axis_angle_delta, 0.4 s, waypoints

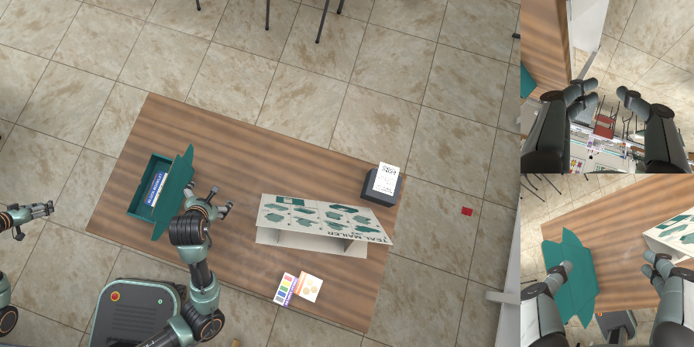R 576 -445 339, 50 -1 -87, -39 -89 -22, 101, tips 0 -60 146, 12 58 147, -12 58 147. L 514 184 101, 47 -18 -86, -3 98 -21, 25, tips 0 22 145, 12 -21 146, -12 -20 146. Base. Camera 413 -617 1327, 24 3 -97, 11 -99 -1

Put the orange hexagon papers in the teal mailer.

right position: -6.7 -12.6 -2.2; rotation: 0.19 0.47 -0.86 25.2; thumb: 0.0 0.0 0.0; index: 0.0 0.0 0.0; middle: 0.0 0.0 0.0
left position: 0.0 0.0 0.0; thumb: 0.0 0.0 0.0; index: 0.0 0.0 0.0; middle: 0.0 0.0 0.0
base: 0.0 0.0 0.0
